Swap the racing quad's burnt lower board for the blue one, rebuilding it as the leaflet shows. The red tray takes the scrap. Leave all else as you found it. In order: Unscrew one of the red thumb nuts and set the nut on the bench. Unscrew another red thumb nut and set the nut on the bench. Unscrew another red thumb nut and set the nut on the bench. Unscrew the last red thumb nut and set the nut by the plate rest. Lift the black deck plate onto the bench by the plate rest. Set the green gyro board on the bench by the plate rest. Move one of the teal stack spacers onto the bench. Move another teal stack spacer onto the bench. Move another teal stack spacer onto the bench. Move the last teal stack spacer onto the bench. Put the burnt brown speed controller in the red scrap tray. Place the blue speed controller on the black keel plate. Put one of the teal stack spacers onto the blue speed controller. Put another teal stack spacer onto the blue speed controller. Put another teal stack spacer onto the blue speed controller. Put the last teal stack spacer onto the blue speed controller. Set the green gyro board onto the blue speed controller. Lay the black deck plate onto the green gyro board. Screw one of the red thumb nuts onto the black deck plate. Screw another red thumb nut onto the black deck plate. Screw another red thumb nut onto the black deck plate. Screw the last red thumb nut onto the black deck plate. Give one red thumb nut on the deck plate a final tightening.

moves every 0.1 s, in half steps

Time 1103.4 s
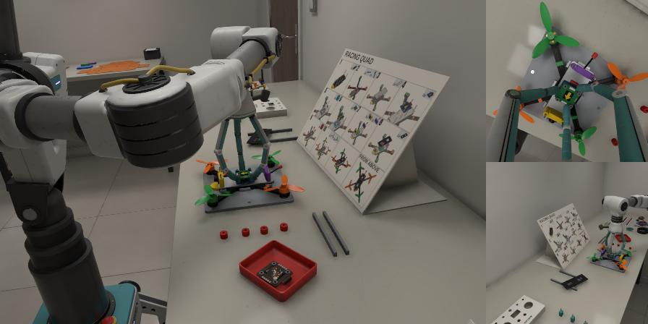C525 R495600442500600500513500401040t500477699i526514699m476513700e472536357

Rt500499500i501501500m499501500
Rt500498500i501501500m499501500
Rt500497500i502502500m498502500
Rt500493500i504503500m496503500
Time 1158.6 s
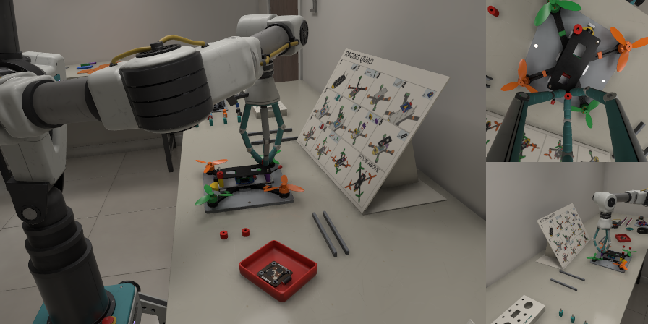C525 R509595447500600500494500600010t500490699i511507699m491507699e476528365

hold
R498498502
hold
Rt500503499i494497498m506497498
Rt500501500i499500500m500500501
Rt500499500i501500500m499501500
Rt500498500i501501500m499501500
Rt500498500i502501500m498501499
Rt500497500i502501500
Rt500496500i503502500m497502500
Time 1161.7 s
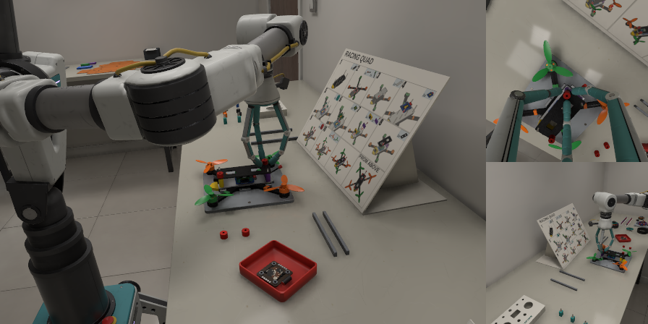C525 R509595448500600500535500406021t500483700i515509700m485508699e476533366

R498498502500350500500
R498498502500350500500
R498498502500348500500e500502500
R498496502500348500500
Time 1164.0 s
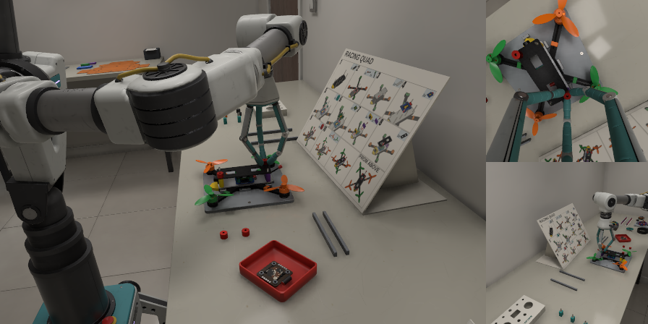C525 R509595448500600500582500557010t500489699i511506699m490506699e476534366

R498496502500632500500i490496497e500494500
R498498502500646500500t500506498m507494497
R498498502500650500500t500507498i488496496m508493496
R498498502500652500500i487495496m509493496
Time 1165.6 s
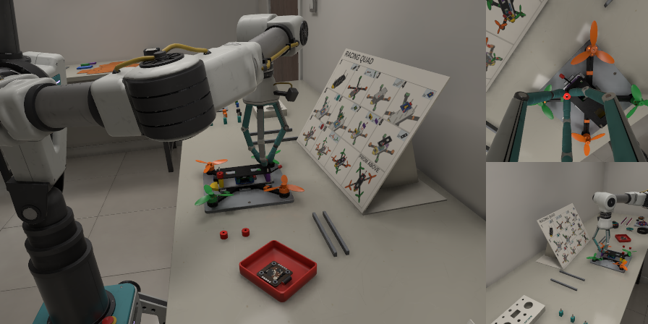C525 R509595448499600500404500473010t500489699i510505699m490506699e476531365

R498498502500650500500
R496498501500650500500
R498496502500650500500e498492498
R498496502498652500500
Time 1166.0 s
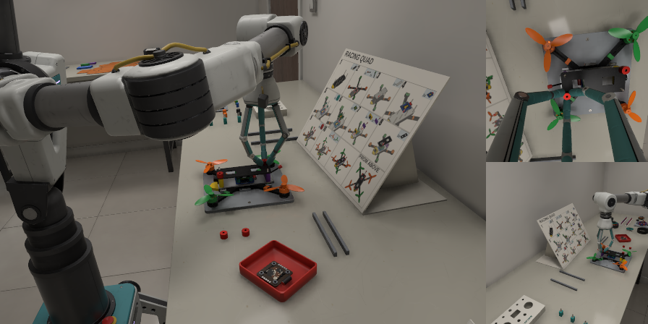C525 R509595448500600500418500558010t500489699i509506699m490506699e476530365

R498496502500652500500
R498498502500644500500
R498498502500602500500
R498498502500554500500
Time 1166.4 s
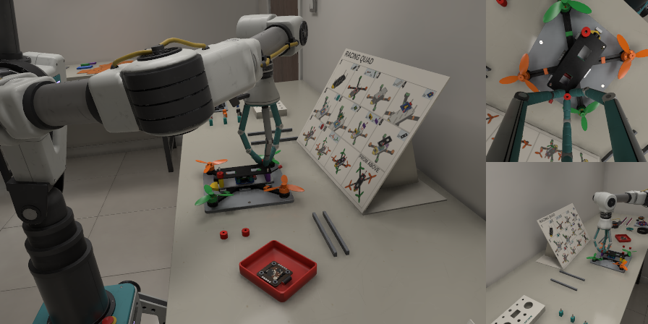C525 R509595448500600500487500599010t500490699i509506699m490506699e476529365

Rt500506498i489496496m510493496
Rt500505498i491497497m508494497
Rm509494497
hold
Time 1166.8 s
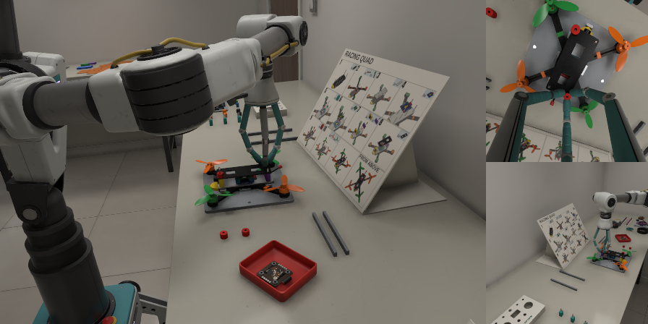C525 R509595448500600500494500600012t500489699i510507700m489506699e476529365

Rt500503499i496498498m505497498
Rt500501500i499500500m500500499
Rt500499500i501500500m499500500
Rt500498500i501501500m499501500
Rt500498500i502501500m498501500
Rt500497500i502501500m498501500
Rt500497500i503502500m498501500
Rt500497500
Ri502500500
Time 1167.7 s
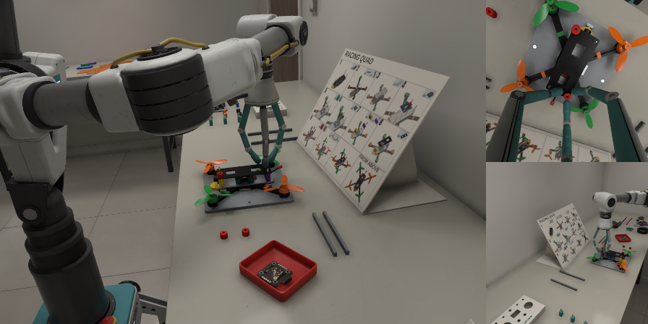C525 R509595448500600500494500600021t500483699i514509700m486508699e476529365

hold
R498496502500474500500
R498496502500426500500
R498498502500384500500e500504500
R498498502500360500500
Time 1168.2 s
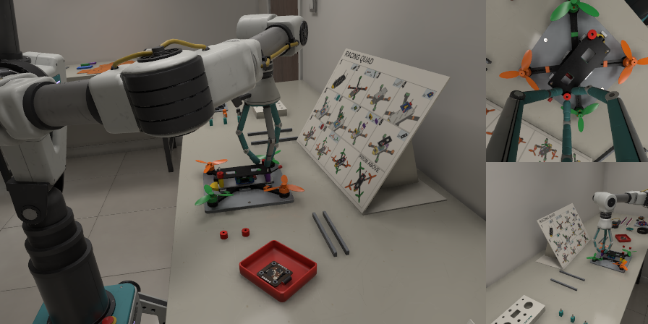C525 R509595448499600500462500592021t500483699i515508700m486508699e476529365

R497496503500352500500
R497496503500348500500
R500498502500348500500
R498498502500348498500
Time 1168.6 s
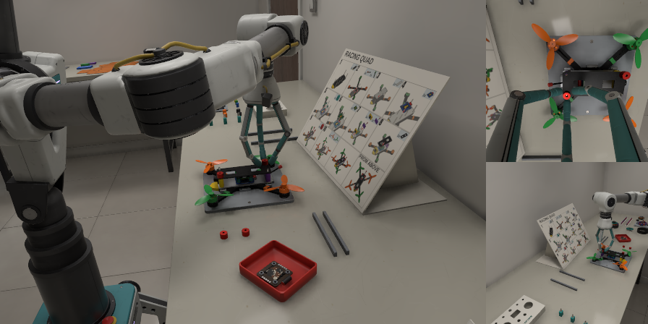C525 R509595448499600500404499529021t500483699i515508700m486508699e476530366

R498498502500350498500
R498498502500350498500e500504498
R498498502498350500500
R498498502498348500500
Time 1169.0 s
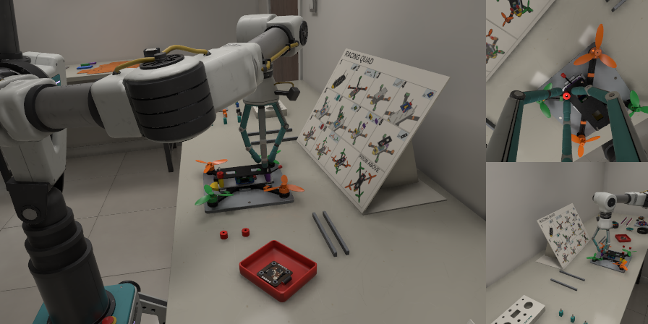C525 R509595448500600500417500445021t500483699i515508700m486508699e476531366

R498496502500348500500
R498496502500348500500
R498498502500348500500
R498498502500350500500e498504498
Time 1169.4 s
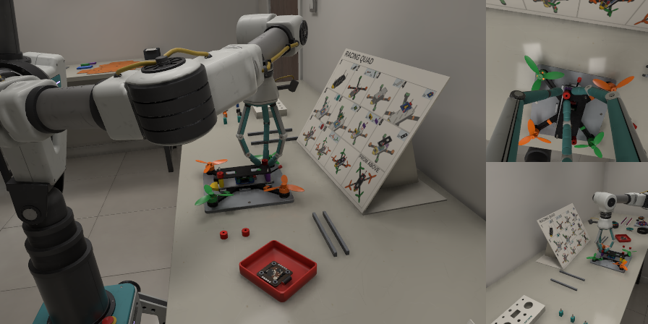C525 R509595448500600500491500400021t500483699i515508700m486508699e476533366

R498498502500350500500
R498498502500350500500
R498498502500348500500
R498498502500348500500
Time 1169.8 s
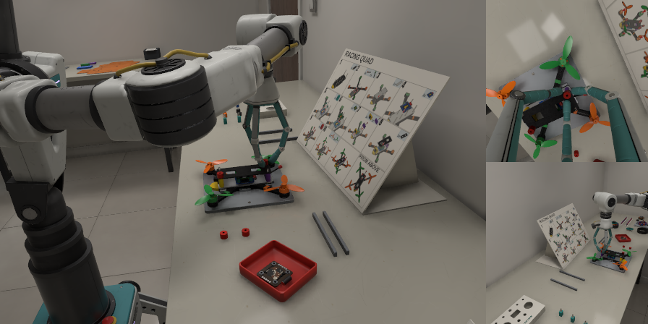C525 R509595448500600500572500430021t500483699i515508700m486508699e476533366

R498498502500348500500
R498498502500348500500
R498496502500350500500e500500500
R500496502498350500500
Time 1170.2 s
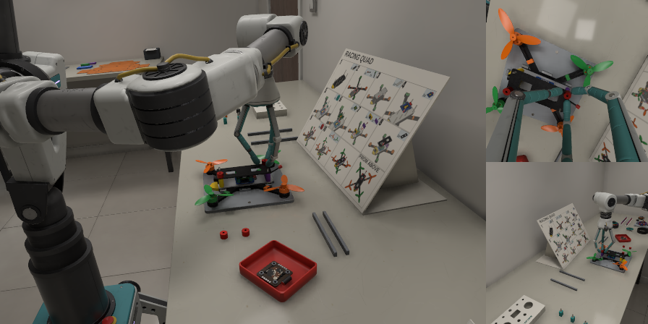C525 R509595448499600500599500512021t500483699i515508700m486508699e476534366

R498496502498376500500
R498498502500422500500
R498498502500466500500
hold
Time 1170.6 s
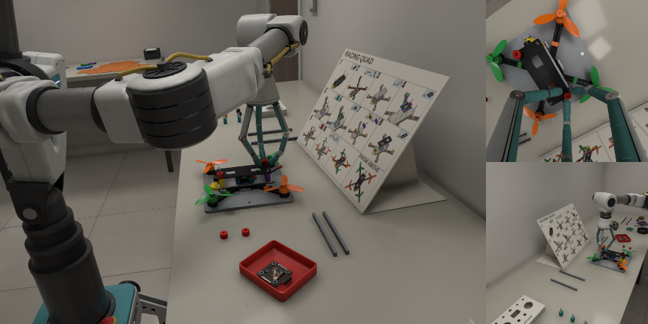C525 R509595448500600500578500562021t500483699i515508700m486508699e476534366

hold
hold
Rt500502500i497498500m502499500
Rt500504500i495497500m504498500
Ri495497500m504498500
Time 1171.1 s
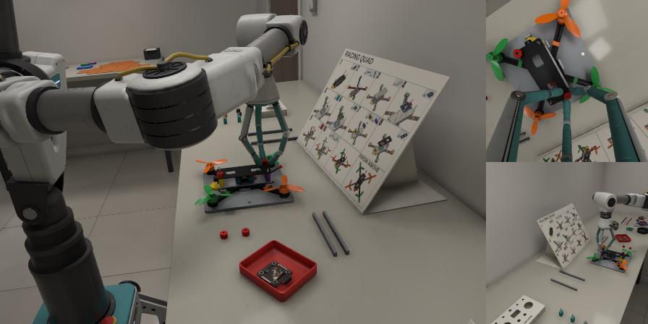C525 R509595448500600500578500563016t500485699i513507700m487507699e476534366

Rt500504500i499500499m504498500
Rt500504500i499500499m501500500
Rt500504501
Rt500501500i496498499m504498499
Rt500505497i490494496m510494496
R500498502500508500500t500506497i489494496m511493496
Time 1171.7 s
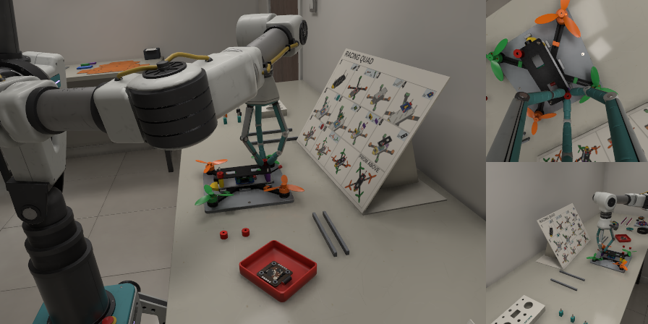C525 R509595448500600500578500563011t500489699i511506699m490506700e476534366

R498498502500548500500
R498498502500596500500t500506498
R498498502500632500500
R498498502500646500500
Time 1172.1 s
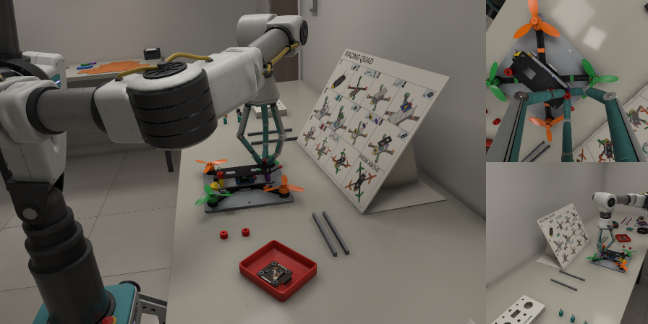C525 R509595448499600500597501524010t500489699i511505699m491506699e476534366

R498498502500650500500t500507497i488495496m510493496e498494498
R498498502500652500500t500509497i487495495m512492495
R498496502500652498500t500510497i485494495m513491495
R498498502500652500500
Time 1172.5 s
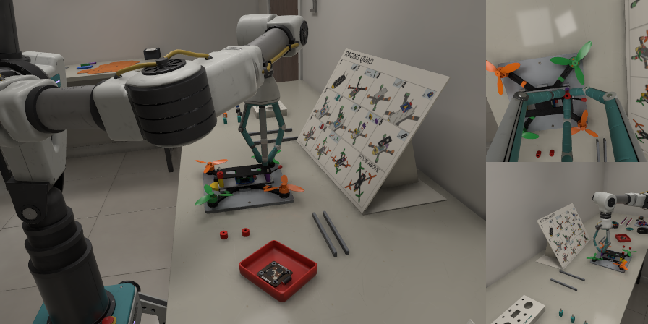C525 R509595448499600500580500440010t500489699i511505699m491506699e476533366

R498498502500652500500
R498498502500652500500t500510496i486494495m513492494
R498498502498650500500
R498498500498650500500e498492498
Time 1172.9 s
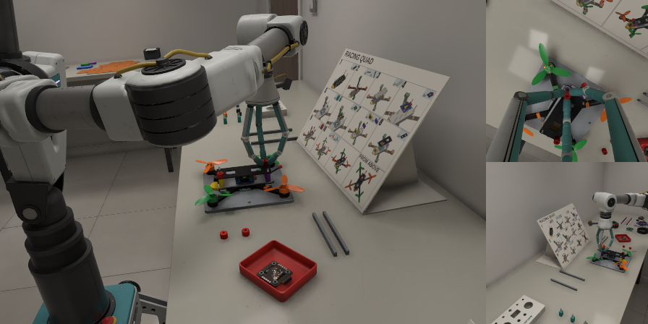C525 R509595448500600500503500400010t500489699i511505699m491505699e476533366

R498498500500650500500
R498496500500652500500
R498498502500652500500
R498498502500652500500
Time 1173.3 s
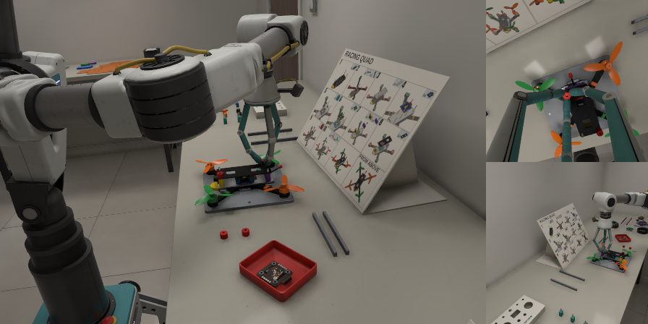C525 R509595448499600500425500434010t500489699i510505699m490505699e476532366

R498498502498652500500
R496496501498652500500e498492498
R498498502498652500500
R498498502500650498500
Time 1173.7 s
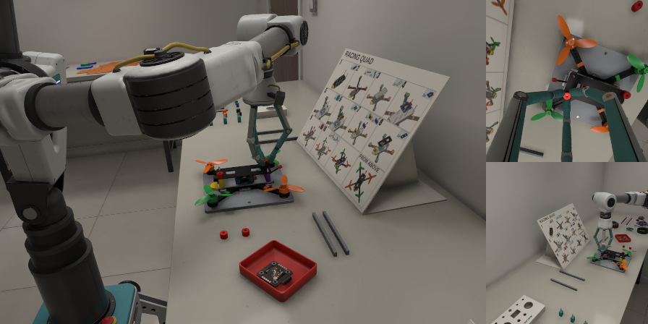C525 R509595448499600500402499518010t500489698i510505699m490505699e476530366

R498498502500650498500
R498496502500650500500
R498496502500652500500e498492498
R498498502500644500500
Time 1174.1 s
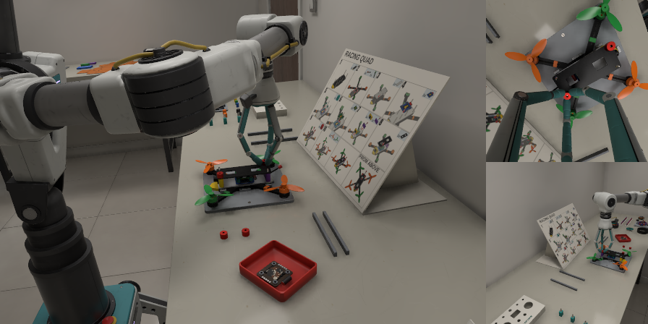C525 R509595448500600500451500587009t500490698i510505699m490505699e476530366

R498496502500602500500
R498498502500554500500
hold
hold
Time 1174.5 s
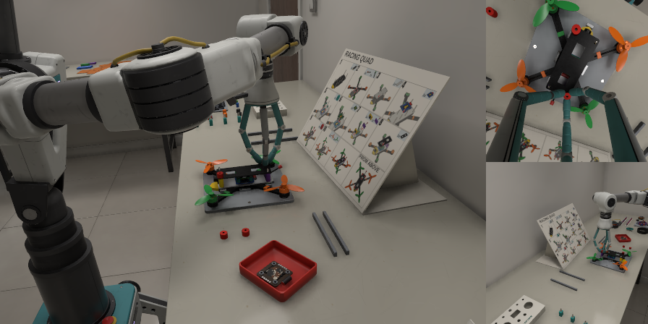C525 R509595448500600500494500600009t500490698i510505699m490505699e476529365

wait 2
Rt500505499i493497498m507496498
Rt500499500i500500501m500500501
Ri501500500m499500500
Rt500498499i501501499m499501499
R498498502t500498500i502501499m498501499
Rt500498500i502501500m498501500
Ri502501500m498501500
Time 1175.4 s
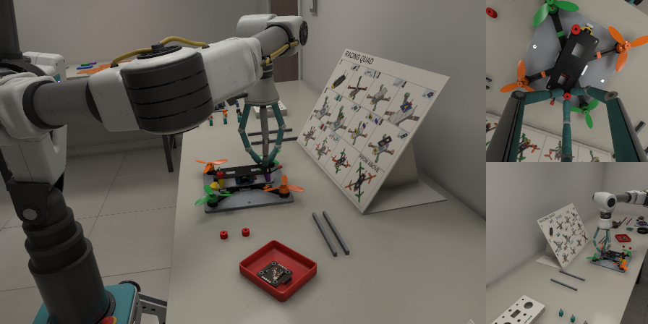C525 R509595448500600500494500600017t500486698i514507699m487507699e476529366

Rt500498500i502501500m498501500
R498498502500474500500t500498501i501501500
R498498502500426500500t500498501m499501500
R498498502500384500500i500501500
R498498502500360500500t500499500
